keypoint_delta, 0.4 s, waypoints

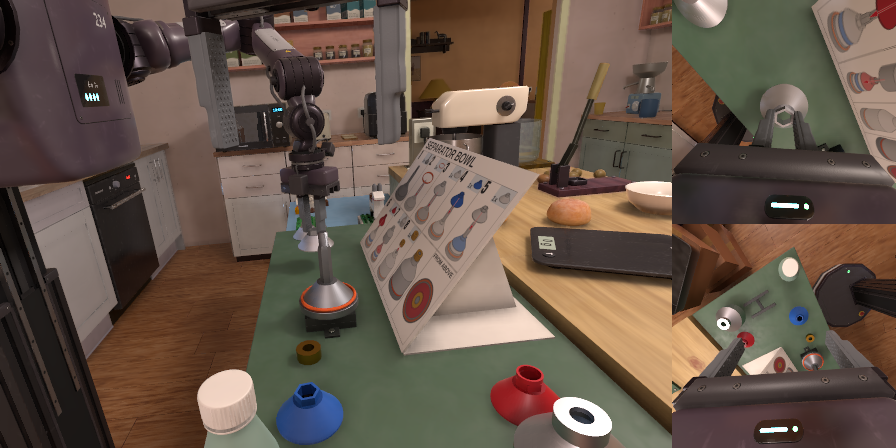R -26 19 265, 0 100 0, -94 0 34, 110. L -64 252 743, 0 100 0, 85 0 -53, 24. Base. Camera 1179, -2 32 95, 100 7 0

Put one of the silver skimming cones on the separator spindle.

R501501498499499501499499501 L516394392495500506503499496 B500500500
